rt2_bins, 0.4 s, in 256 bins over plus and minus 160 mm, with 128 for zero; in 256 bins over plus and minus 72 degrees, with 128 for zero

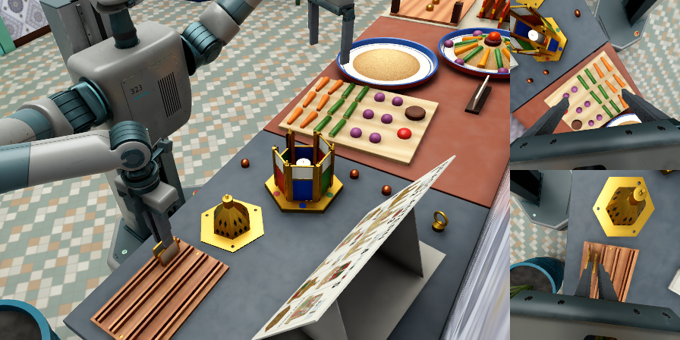R 491 -296 74, 0 0 -100, 99 13 0, 14. L 481 339 242, 0 0 -100, -94 34 0, 128. Base. Camera 1076 -572 794, -53 52 -67, 75 66 -8

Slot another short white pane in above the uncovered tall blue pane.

0 128 129 128 128 128 128 227 128 128 128 128 128 128 0 128 128 128
